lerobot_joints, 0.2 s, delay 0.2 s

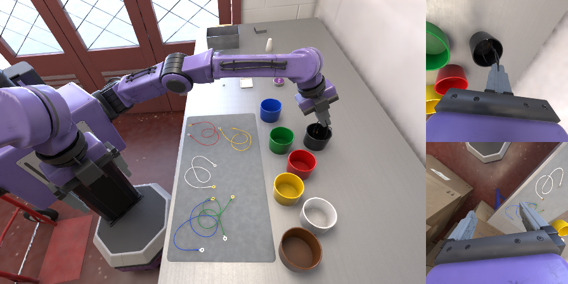R joints 145 9 69 78 106 116 -158, 424 18 223, 0 0 -100, 0 100 0, 94. L joints 122 20 -30 30 38 -73 -56, 687 576 117, 42 23 -88, 59 67 45, 2. Torso joints 597. Camera 770 28 611, -47 44 -77, 75 65 -10
{"right_j1.pos": 144.7, "right_j2.pos": 8.9, "right_j3.pos": 68.9, "right_j4.pos": 78.1, "right_j5.pos": 105.5, "right_j6.pos": 115.9, "right_j7.pos": -157.8, "right_grip.pos": 100, "left_j1.pos": 121.7, "left_j2.pos": 19.7, "left_j3.pos": -30.1, "left_j4.pos": 30.4, "left_j5.pos": 38.2, "left_j6.pos": -73.0, "left_j7.pos": -56.0, "left_grip.pos": 2, "t1.pos": 597.3}

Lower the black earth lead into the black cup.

{"right_j1.pos": 144.7, "right_j2.pos": 8.8, "right_j3.pos": 68.9, "right_j4.pos": 78.0, "right_j5.pos": 105.5, "right_j6.pos": 115.9, "right_j7.pos": -157.8, "right_grip.pos": 100, "left_j1.pos": 117.8, "left_j2.pos": 21.7, "left_j3.pos": -33.2, "left_j4.pos": 27.8, "left_j5.pos": 42.7, "left_j6.pos": -73.9, "left_j7.pos": -8.3, "left_grip.pos": 0, "t1.pos": 597.3}
